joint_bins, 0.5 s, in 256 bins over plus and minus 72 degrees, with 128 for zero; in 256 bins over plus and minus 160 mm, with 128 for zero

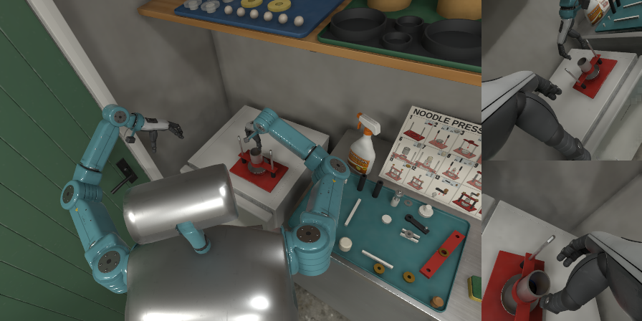R joints 76 29 -57 86 54 -77 26, 610 -134 148, 0 1 -100, 93 36 1, 64, tips 15 7 124, 24 86 125, 7 86 125. L joints 94 42 -60 81 97 -84 -20, 552 198 271, 0 -1 -100, -50 86 0, 96, tips 15 12 123, 21 -106 124, 4 -106 125. Torso joints 341. Base. Camera -199 -162 986, 65 8 -76, -5 -99 -15

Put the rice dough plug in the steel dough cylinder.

117 160 138 161 160 130 98 172 128 128 128 128 128 128 128 128 128 128 128 128 128 128 128 128 255 128 128 128 128 128 128 128 128 128 129 128 128 128
